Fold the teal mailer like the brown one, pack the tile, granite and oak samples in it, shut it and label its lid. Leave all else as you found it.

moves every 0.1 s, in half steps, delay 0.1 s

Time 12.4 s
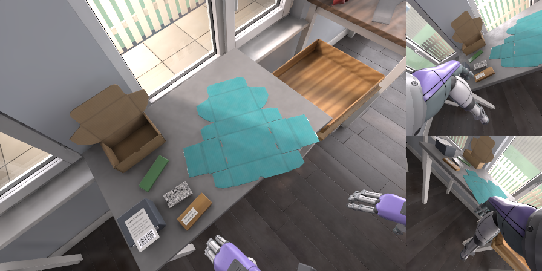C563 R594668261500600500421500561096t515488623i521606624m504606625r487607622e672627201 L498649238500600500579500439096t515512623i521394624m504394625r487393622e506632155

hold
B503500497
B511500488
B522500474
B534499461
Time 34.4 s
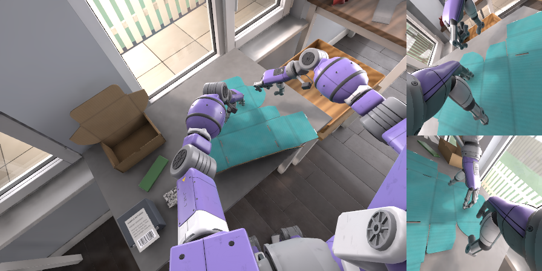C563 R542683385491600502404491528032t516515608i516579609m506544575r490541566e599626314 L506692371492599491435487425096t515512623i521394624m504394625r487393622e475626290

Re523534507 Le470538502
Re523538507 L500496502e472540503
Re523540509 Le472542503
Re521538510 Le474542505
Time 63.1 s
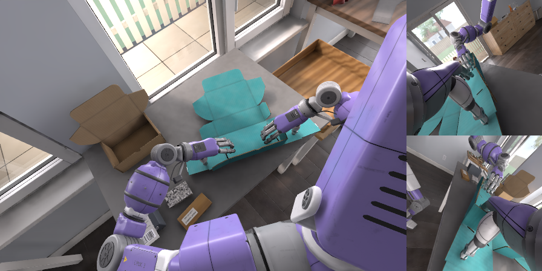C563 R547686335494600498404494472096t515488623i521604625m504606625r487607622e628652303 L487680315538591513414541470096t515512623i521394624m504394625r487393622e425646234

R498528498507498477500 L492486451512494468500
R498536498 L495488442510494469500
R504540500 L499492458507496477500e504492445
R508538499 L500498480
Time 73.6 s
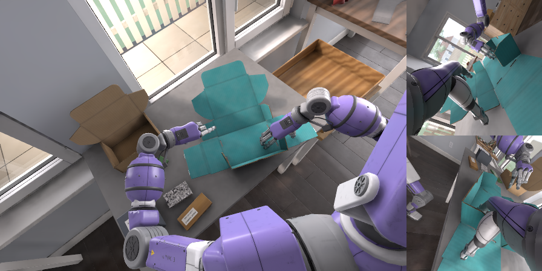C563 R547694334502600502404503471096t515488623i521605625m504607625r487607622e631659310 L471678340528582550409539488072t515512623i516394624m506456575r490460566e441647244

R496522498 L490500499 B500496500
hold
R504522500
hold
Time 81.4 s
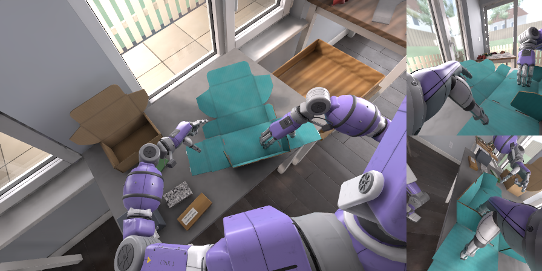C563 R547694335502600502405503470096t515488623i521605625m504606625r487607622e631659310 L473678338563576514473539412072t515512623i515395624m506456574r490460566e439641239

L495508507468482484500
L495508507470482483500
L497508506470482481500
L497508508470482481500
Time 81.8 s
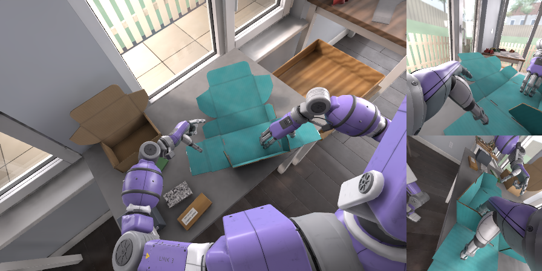C563 R547694335502600502405503470096t515488623i521605625m504606625r487607622e631659310 L472679339571570506489520403072t515512623i515395624m506456574r490460566e438640241

L495510507470484481500
Rm499500501 L495508507470484481500
L495510507470482481500
L495510509470482483500
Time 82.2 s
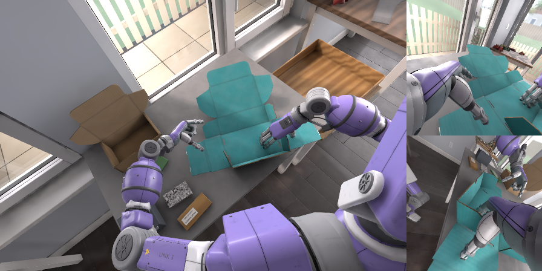C563 R547694335502600502405503470096t515488623i521605625m504606626r487607622e631659310 L471680340580560501502499400072t515512623i515395624m506456574r490460566e438639243

Rm499500500 L497510506470484483500e498490514
L497508506470484481500
L495508507468482482500
L495510507468482484500
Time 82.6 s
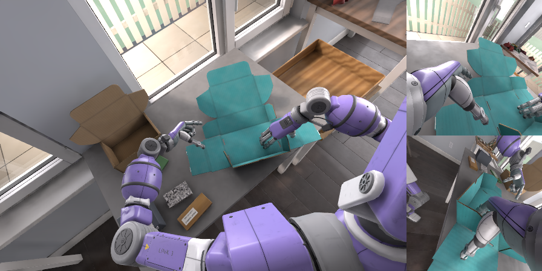C563 R547694335502600502405503470096t515488623i521605625m504606626r487607622e631659310 L471682341586551499512479403072t515512623i515395624m506456574r490460566e438638246

L497510506470484483500
L496510504470484481500
L495510505470482481500
L495510505470482483500
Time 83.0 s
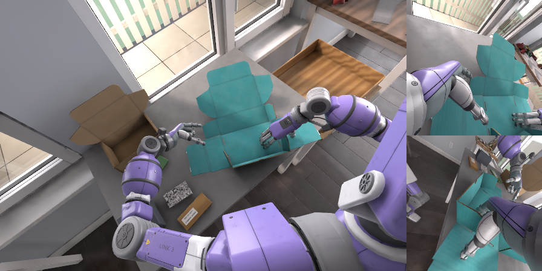C563 R547694335502600502405503470096t515488623i521605625m504606626r487607622e631659310 L470683343593537501519453414072t515512623i515395624m506456574r490460566e438638249

L497510506470484483500
Rm500500499 L497508506472486483500
L498506502481490490500
hold
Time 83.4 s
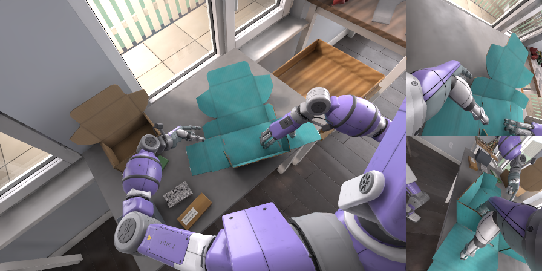C563 R547694335502600502405503470096t515488623i521605625m504607625r487607622e631659310 L469685344596526505521434428072t515512623i515395624m506456574r490460566e439638252

hold
hold
Rm500500501
hold
Rm500499501
hold
hold
hold
hold
Rm501500500
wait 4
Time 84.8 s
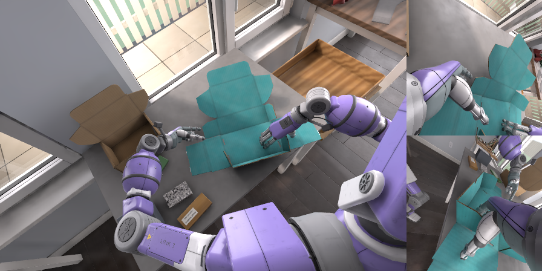C563 R547694335502600502404503471096t515488623i521605625m504606625r487607622e631659310 L469685344596526505522433429072t515512623i515395624m506456574r490460566e439638251

hold
hold
Rm500499500
hold
hold
hold
hold
hold
hold
hold
Rm500499501
hold
hold
hold
hold
hold
hold
hold
hold
hold
Rm501500500
hold
hold
hold
Rm500499500
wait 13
R506514499 L499492506511508505500t500495501i500511502
R510526499 L499482510523516511500t500490502i500517502
R510526499m500499500 L499478512528520517500t500487501i500516501
L499480510528520517500t500487500i500512500
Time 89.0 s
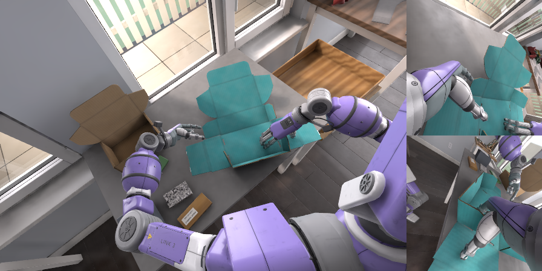C563 R547695335500600502404500471096t515488623i521605625m504608624r487607622e632659309 L469683345595531502520442421057t515505625i515409626m506456574r490460566e439638252

Rm501497502 L499480510528520517500t500490500i500510500
Ri501501500m501496503 L499480508528520515500t500489500i500505500
L501480506528522515500t500499500i500501500e498494504
Rm501495504 L501480506530520517500t500490500i501511499m500500498r500500499
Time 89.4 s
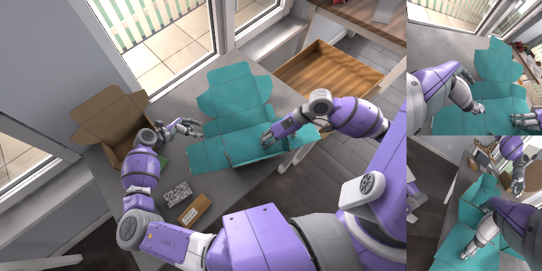C563 R547695335498600502404499471096t515488623i521606624m504609623r487607622e633660309 L469679346590544495512464408038t515490625i515419625m506456574r490460566e439638254

L500482504530520517500t499500500i500502500m500501500r499500500
Rm501494504 L502482502528520517500t500497500
Rm501494503 L502484502528520515500t500499499m500500501
Rm501494503 L502484502528520515500
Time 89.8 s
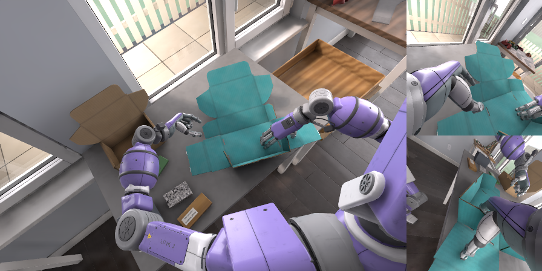C563 R547695335498600502404499471096t515488623i521606624m504608625r487607622e633660309 L469675347583556493501485401032t515487625i515422625m506457574r489460566e439638253

Rm501493503 L502490502528520515500t500499500r501500500
L502492502528520517500
L504496502528520517500
Rm501493502 L504498502528520515500
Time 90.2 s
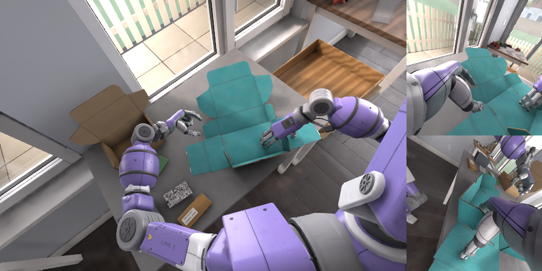C563 R547695335498600502404498471096t515488623i521606624m504608625r487607622e633660309 L469674347575565493489502401032t515486624i515421625m506456574r490460566e439638254

Rm501492502 L504502502526520515500
Rt500501500 L502504502528520517500
Rt500502500m501492503 L504504502528520517500
L504506502528520515500
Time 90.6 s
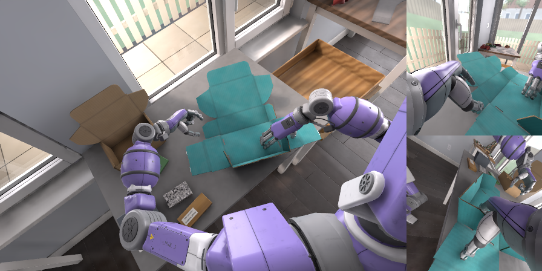C563 R547695335498600502404498471096t515488623i521606624m504608625r487607622e633660309 L470674347565576498472522407032t515486624i515421625m506456574r490460566e441641254

Rt500502500m501491503 L504506504528520515500
Rt500502500 L505506505528520515500e505504507
Rt500503500 L505506505528520517500
Rt500500501 L505506505528520517500
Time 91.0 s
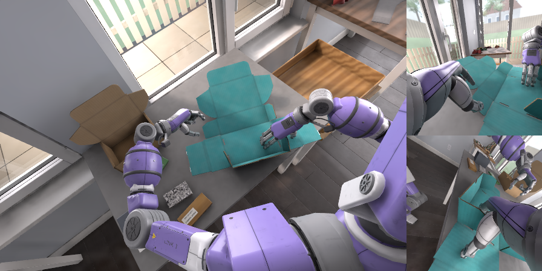C563 R547695335498600502404498471096t516491623i521606624m504608625r487607622e633659308 L471676348557582505456536418032t515486625i515421625m506456574r490460566e442642255

Rt500497500m501490503 L506508503528520517500
L506508503528522517500
Rt500497499 L506510503528522517500
L504510504528520515500
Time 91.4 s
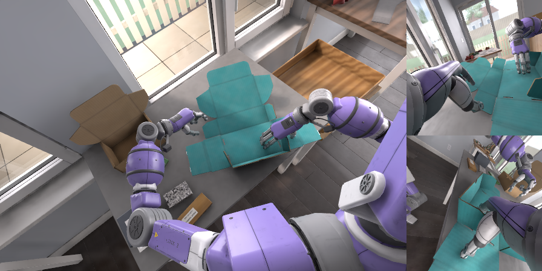C563 R547695335498600502404498471096t515489623i521606624m504607625r487607622e633660308 L472677349548587515440544434032t515486624i515421625m506456574r490460566e443644256

L504512502528520515500
Rm501490503 L502512502528520517500
L502512502528520517500
L502514502528520517500
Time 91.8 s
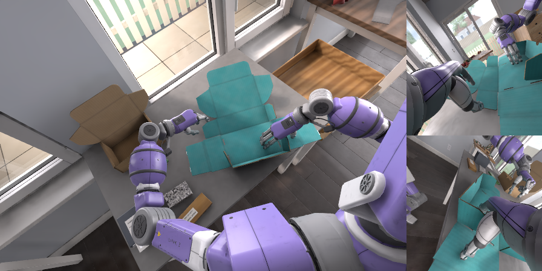C563 R547695335498600502404498471096t515488623i521606624m504607625r487607622e633660308 L472680349540588526426548453032t515486624i515421625m506456574r490460566e445647257

L504514502528520517500
Rm501489502 L504514502528520517500
L502514500528520515500e502504502
L500516500528520515500
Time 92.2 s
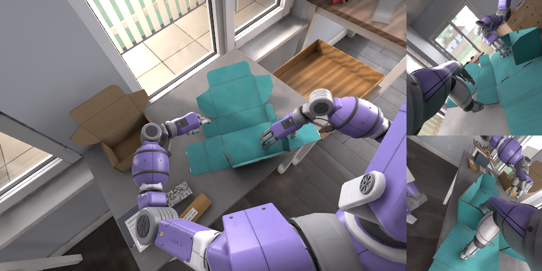C563 R547695335498600502404498471096t515487623i521606624m504607625r487607622e633660308 L473682350535585539415546474032t515486624i515421625m506456574r490460566e446649257

L500516502528520517500
Rm501489503 L502516502524518515500
Rt500501500 L500510502515512510500
hold
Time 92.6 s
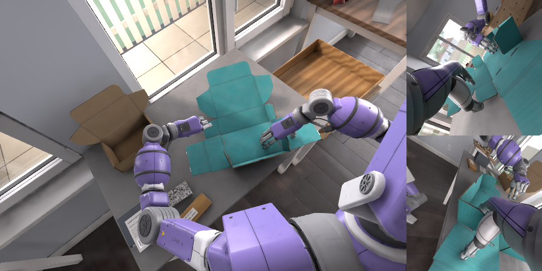C563 R547695335498600502404498471096t515488623i521606624m504607625r487607622e633660308 L473685350532581549409540493032t515486624i515421625m506456574r490460566e447650257

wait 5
L500502500
Rm501488503
Rm501488504
hold
hold
hold
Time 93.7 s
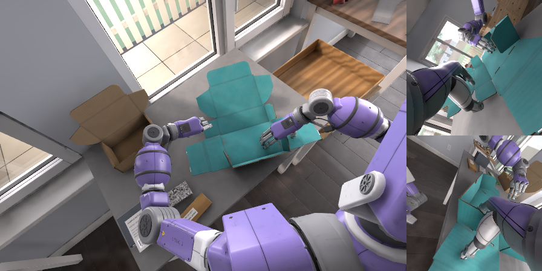C563 R547695335497600502404498471096t515488623i521606624m504607626r487607622e633660308 L472685350532581549408540493032t515486624i515421625m506456574r490460566e447650257

hold
Rm501488502
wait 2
L506524515
L513546527
L527540527
R508522499 L536514516
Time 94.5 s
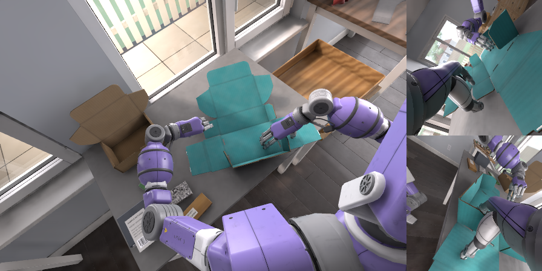C563 R547695335497600502404498471096t515488623i521606624m504606625r487607622e633660308 L474691353532581549409540493032t515486625i515421625m506456574r490460566e451653262

L532486500
L525470491
L520460486t500499500
L526460485t500497500
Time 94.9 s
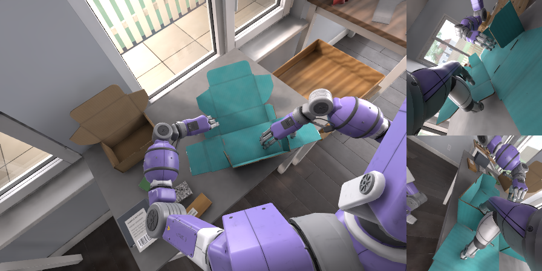C563 R547695335497600502404498471096t515488623i521606624m504606625r487607622e633660308 L480689353531581549408540493034t515488625i515421625m506456574r490460566e450653260

L533462486e482486482
L537462488t500496500
Rm501489502 L543466493t500496500
L550474498
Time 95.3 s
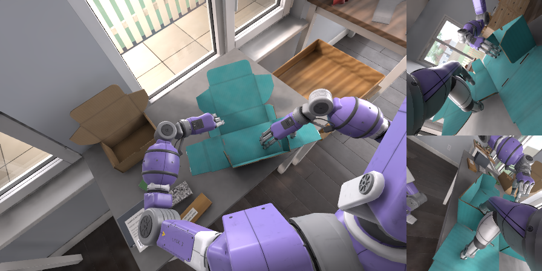C563 R547695335497600502404498471096t515488623i521606624m504606625r487607622e633660309 L486680350531582549408539493033t515487625i515421625m506456574r490460566e447650256

L556490499
L559504501t500496499
L557516505
L552524512
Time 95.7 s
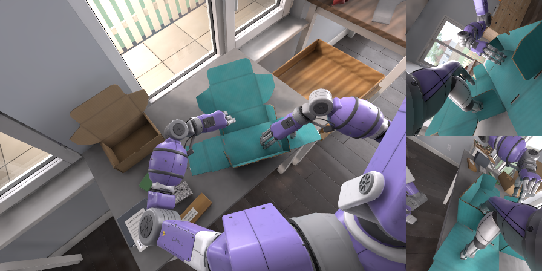C563 R547695335498600502404498471096t515488623i521606624m504607625r487607622e633660309 L497677350531581549408539493031t514485624i515421625m506456574r490460566e448651256

L542530517
L531534521t501499500
L522534520
Rm501488503 L514530516t501501501
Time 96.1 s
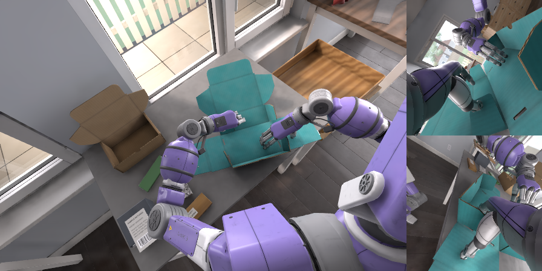C563 R547695335498600502404498471096t515488623i521606624m504607625r487607622e633660309 L507684353532581549408540493029t515483624i515421625m506456574r490460566e453656261

L507520511
hold
Lt501501500
hold
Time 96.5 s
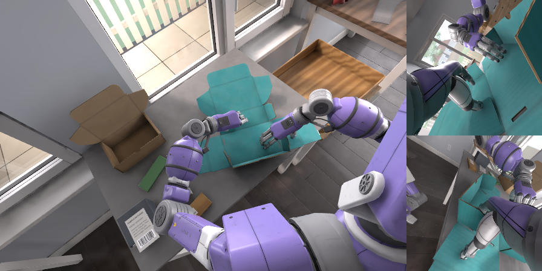C563 R547695335498600502404498471096t515488623i521606624m504607625r487607622e633660309 L508687355532581549408540493030t515484625i515421625m506456574r490460566e455658262

Lt501501500
hold
Lt501502500
Rm502488504 L498502502
hold
hold
hold
Lt501503500
hold
Rm501488502
Lt500503500
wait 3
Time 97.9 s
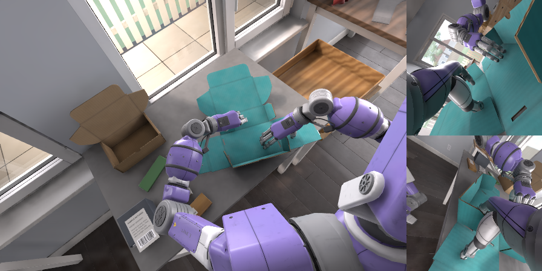C563 R547695335497600502404498471096t515488623i521606624m504607625r487607622e633660308 L508687355532581549408540493032t516486624i515421625m506456574r490460566e455658262

hold
hold
hold
Lt499502501
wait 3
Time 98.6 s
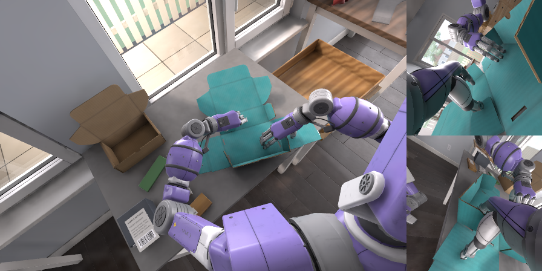C563 R547695335497600502404498471096t515488623i521606624m504607625r487607622e633660309 L508687355532581549408540493032t515486625i515421625m506456574r490460566e455658262

Rm502488502 L485478494t499503500i500499500
L468454488498500500500t499509499i500493500e470472485
L443444481t500516499i500488500e461462478
L427450476498498498500t500517499i500484500e462464470
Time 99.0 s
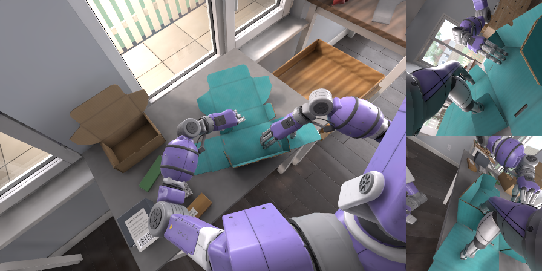C563 R547695335498600502404498471096t515488623i521606624m504607625r487607622e633660308 L502680352531582548408539493044t514495624i515414626m506456574r490460566e450653259

L418462469497494490500t501515499i500484499e467474456
L419476461494490481500t500511499i500486498e474482447
L422488455493486473500e479488438
L426496452490482469500t500503499
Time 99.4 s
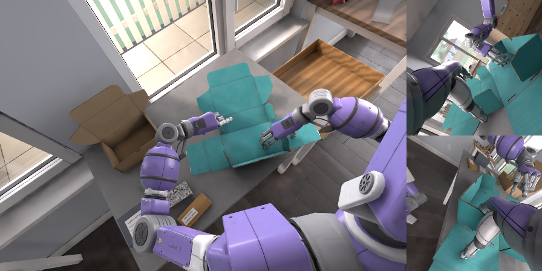C563 R547695335498600502404498471096t515488623i521606624m504606625r487607622e633660308 L485673344537579548414549485071t514512623i515395624m506456574r490460566e444648248

Rm501488503 L439502457484482470500
Rt500499500 L454504469481482474500
L470506485475482479500
L481508496470482481500
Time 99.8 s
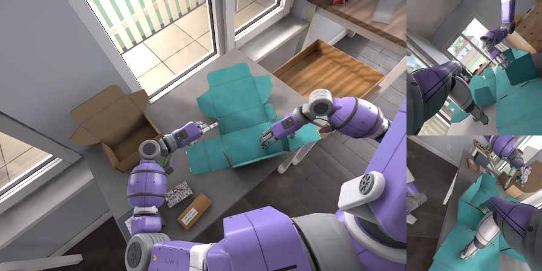C563 R547695335498600502404498471096t515488622i521606624m504607625r487607622e633660308 L476674337546577545427561470072t515512623i515395624m506456574r490460566e442648240

L491508505468482484500
L495508509468484484500
L497508510468484484500
Rm501487503 L497508510468482484500
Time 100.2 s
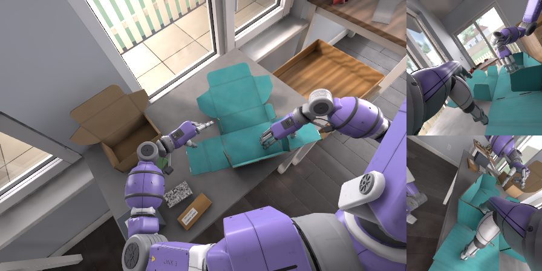C563 R547695335498600502404498471096t515487623i521606624m504607625r487607622e633660308 L474675338552580531441560445072t515513623i515395624m506456574r490460566e441646240

L495506511468482484500
L495508511468482484500e491484509
L495508513468484484500
L495508511468484486500
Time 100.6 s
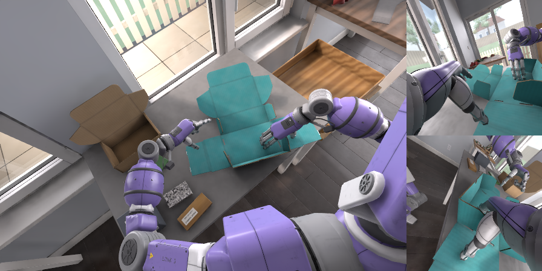C563 R547695335497600502404498471096t515487622i521606624m504607625r487607622e633660308 L474677339557579521454552428072t515513623i515395624m506456574r490460566e440644241

L495508511468484486500
L495508511468482484500
Rm502487503 L497508510468482484500
L497510508468482484500
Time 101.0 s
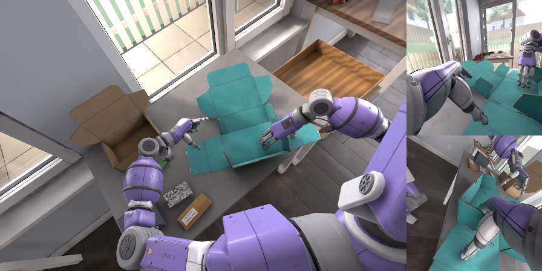C563 R547695335498600502404498471096t515487622i521606624m504607625r487607622e633660309 L473678341564576510469538413072t515513623i515395624m506456574r490460566e439642244

L495510509468482484500
L495510511468482484500
L495508511468484484500
L495510509468484484500
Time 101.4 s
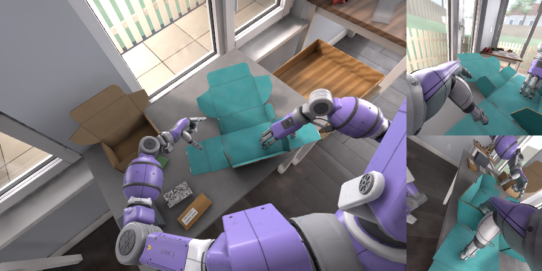C563 R547695335498600502404498471096t515487622i521606624m504607625r487607622e633660309 L472679342572569502484520403072t515513623i515395624m506456574r490460566e439641246

L495510509468482484500
L497510508468482484500
L495510509468484486500
L495508509468484486500e498490514
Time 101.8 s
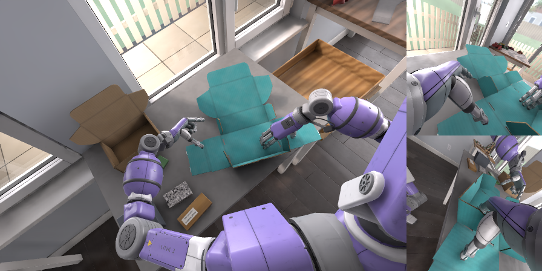C563 R547695335497600502404498471096t515487622i521606624m504607625r487607622e633660309 L472681343580559497498498400072t515513623i515395624m506456574r490460566e439640248

L495510509468482484500e498490514
L495510509468482484500
L497510508470484483500
L497510508468484486500
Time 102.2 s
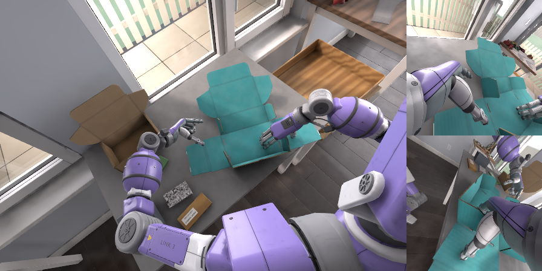C563 R547695335498600502404498471096t515487622i521606624m504607625r487607622e633660309 L471682345587548494508475404072t515513623i515395624m506456574r490460566e439638251

L497510506468482486500
L497510506468482484500
L497510506468482484500
L495512509468484484500
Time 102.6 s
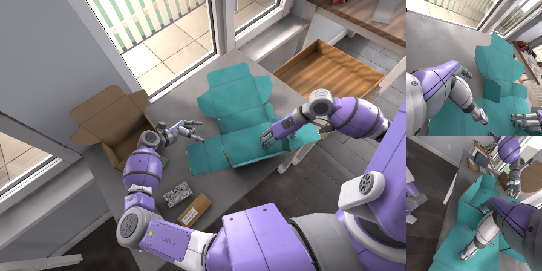C563 R547695335497600502404498471096t515487622i521606624m504607625r487607622e633660309 L471684346593535496516450415072t515513623i515395624m506456574r490460566e440638255

L495510509468484484500
Rm501487503 L497510506470484485500
L498506504481490490500
hold
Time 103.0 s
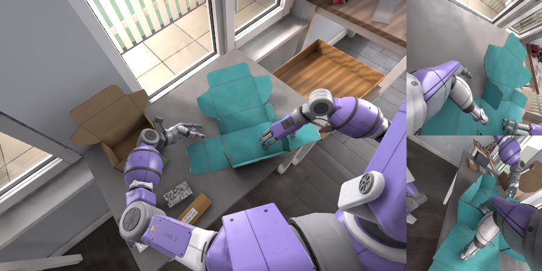C563 R547695335497600502404498471096t515487622i521606624m504607625r487607622e633660309 L470685347597526500518433428072t515513623i515395624m506456574r490460566e440639257

hold
hold
hold
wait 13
L525500511
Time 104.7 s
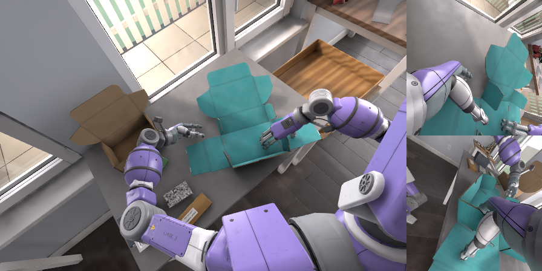C563 R547695335497600502404498471096t515487622i521606624m504606625r487607622e633660309 L470685347597525500517432428072t515513623i515395624m506456574r490460566e441639258

L550500518
L567500524e505500511
L565500525
L569500522
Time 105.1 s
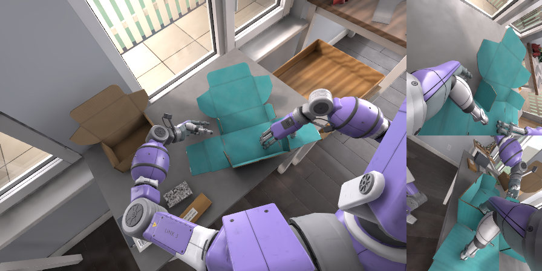C563 R547695335497600502404498471096t515487622i521606624m504606625r487607622e633660309 L482685351597525500517432428072t515513623i515395624m506456574r490460566e442639261

L568500516500498502500
L550496500504498502500
L526492485510500503500
L508492479515500504500
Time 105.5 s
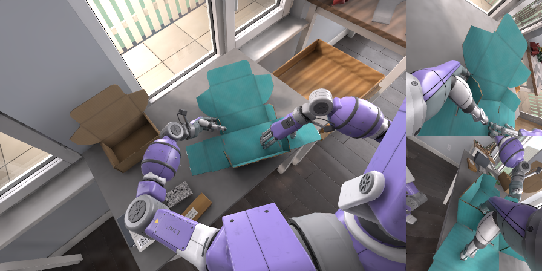C563 R547695335497600502404498471096t515487622i521606624m504606625r487607622e633660309 L492684352596526501519435426072t515513623i515394624m506456574r490460566e442640260

L504492481519500504500
L504492483521500504500
L504490483523500505500
L505488477525500507500
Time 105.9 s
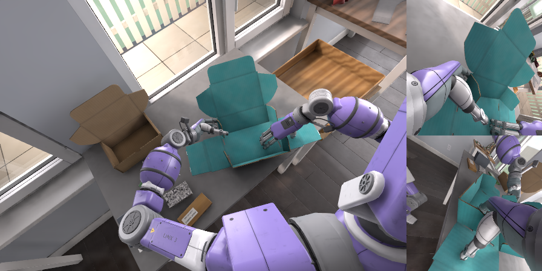C563 R547695335497600502404498471096t515487622i521606624m504606625r487607622e633660308 L493683349596529505521445419072t515513623i515394623m506456574r490460566e440639255

L507486471529500507500
L508486467527500505500i501501501
L510488465525500505500i501502501
L510490465519502504500
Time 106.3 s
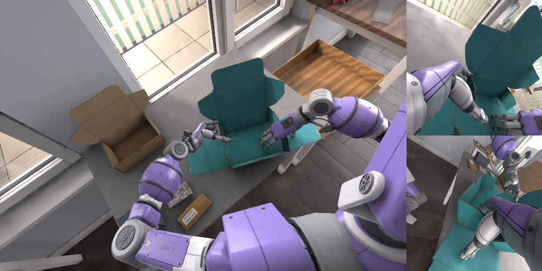C563 R547695335497600502404498471096t515487622i521606624m504606625r487607622e633660308 L494680342594532511523464410072t515513623i515394623m506456574r490460566e437638244

L508494465515504504500i501502501
L499498478509516505500
L491502495501528508500e504506520
L487504506497536510500i501503501
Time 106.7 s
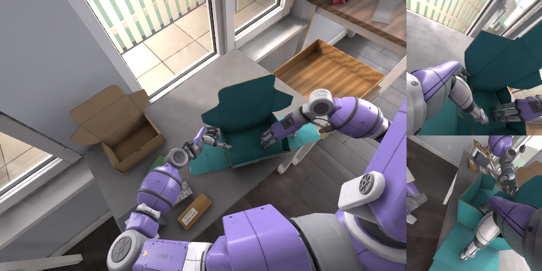C563 R547695335497600502404498471096t515487622i521606624m504606625r487607622e633660308 L494679337593536504515471405073t515513623i515393623m506456574r490460566e437638241

L487504506497538512500i501503501
L487506506497540512500i501503501
Rm500487503 L487508506499538512500
L489512505508534513500
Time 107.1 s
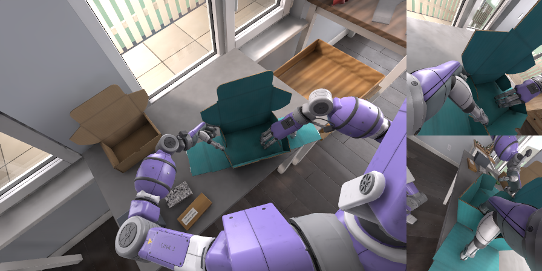C563 R547695335497600502404498471096t515487622i521606624m504606625r487607622e633660308 L491680337588543479492470405072t515513623i517394624m506456574r490460566e440640251

L490514503518528514500i499503501
L490514501524526513500
L490514499526524513500i498504501
L492516501528524513500
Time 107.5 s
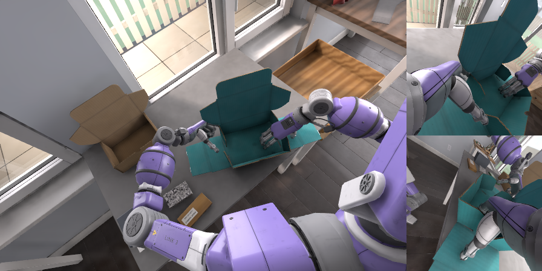C563 R547695334497600502404498471096t515487622i521606624m504606625r487607622e633660308 L488683337578555471476484404073t515513623i516393623m506456574r490460566e442642255

L494516501529522511500i498505501
L494518501531516508500
L496518498535508506500
L498520496537502504500i500504501e499512472
